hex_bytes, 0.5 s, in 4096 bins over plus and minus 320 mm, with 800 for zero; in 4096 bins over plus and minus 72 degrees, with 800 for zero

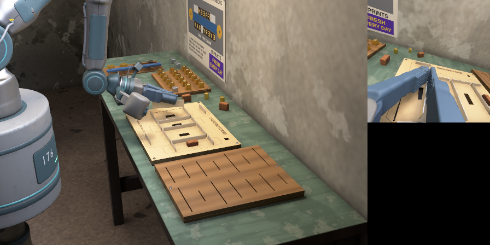R -55 595 1467, 93 32 15, 17 -4 -98, 1. Base. Camera 651, -1 42 91, 100 3 0

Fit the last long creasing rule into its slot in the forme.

7A772881789F8017D3FFF800800800
